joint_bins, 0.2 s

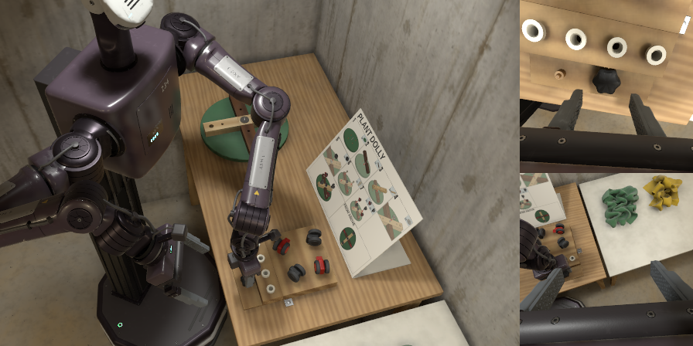R joints 80 113 -52 144 -63 15 -71, 391 -314 444, 60 24 -76, 41 -91 3, 110. L joints 74 -8 -109 69 -68 -9 32, 400 -99 73, 0 0 -100, 69 -72 0, 59. Torso joints 871. Base. Camera 650 -731 1393, -21 58 -79, 93 37 3

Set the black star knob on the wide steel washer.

128 128 128 128 128 128 128 255 125 128 125 122 132 128 123 127 128 128 128 128
